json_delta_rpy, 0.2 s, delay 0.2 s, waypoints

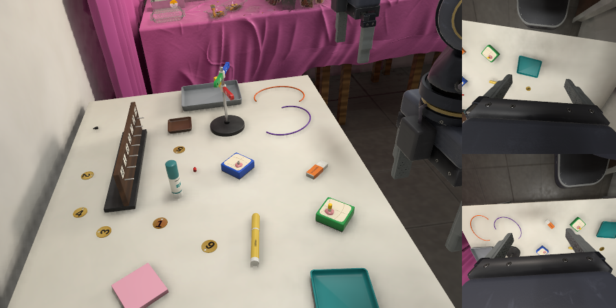R 359 -450 281, 0 0 -100, 0 100 0, 110. L 447 -6 269, 0 0 -100, 0 100 0, 110. Base. Camera 695 288 598, -7 -80 -59, -99 14 -8

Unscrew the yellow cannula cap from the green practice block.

{"right": {"position": {"x": 0.1, "y": -0.2, "z": 0.1}, "rotation": {"roll": -0.1, "pitch": -0.1, "yaw": 0.0}}, "left": {"position": {"x": -0.1, "y": -0.1, "z": -0.4}, "rotation": {"roll": -0.1, "pitch": -0.1, "yaw": 0.0}}, "base": {"forward": 51.6, "left": -7.5, "turn_left": 0.0}}
